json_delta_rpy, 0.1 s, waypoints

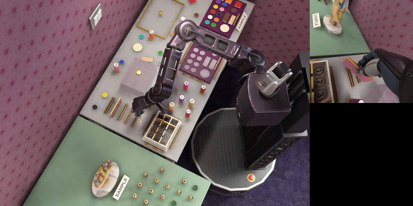R 551 -24 112, 2 4 -100, 99 16 3, 0, tips 12 36 105, 19 47 105, 4 46 106, -8 35 48, -18 34 44. Base. Camera 540 567 1801, -3 -35 -94, -100 5 2

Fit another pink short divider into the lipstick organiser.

{"arm": {"position": {"x": -38.5, "y": 22.3, "z": -0.1}, "rotation": {"roll": 1.0, "pitch": -0.4, "yaw": 18.3}, "thumb": {"thumb_x": 2.3, "thumb_y": 16.8, "thumb_z": -6.8}, "index": {"index_x": -1.4, "index_y": -7.0, "index_z": -2.6}, "middle": {"middle_x": 0.2, "middle_y": -7.9, "middle_z": -3.7}, "ring": {"ring_x": 0.0, "ring_y": 0.6, "ring_z": -0.7}, "little": {"little_x": 0.0, "little_y": 1.0, "little_z": -1.0}}, "base": {"forward": -0.1, "left": 0.1, "turn_left": 0.0}}
